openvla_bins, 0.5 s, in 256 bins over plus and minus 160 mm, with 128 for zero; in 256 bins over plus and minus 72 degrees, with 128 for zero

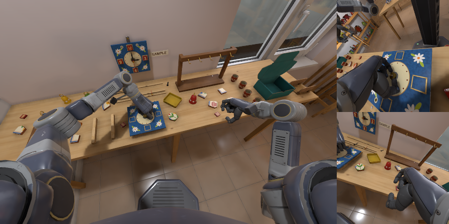R 266 15 596, -34 54 77, -18 -84 52, 19, tips 17 23 107, 17 71 107, 6 43 74, -9 40 66, -21 39 59. L -130 27 714, 0 57 82, -83 -46 32, 11, tips 18 -28 106, 18 -66 107, 6 -43 68, -10 -40 60, -21 -39 55. Base. Head 0 55. Camera 1488, 0 -57 -82

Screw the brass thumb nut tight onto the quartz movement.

128 128 128 128 128 128 51 128 128 128 128 128 128 128 128 128 128 128 128 128 128 128 128 128 129 128 105 97 30 128 128 128 128 128 128 128 128 128 128 127 129 128 128 129 128 128 128 128 128
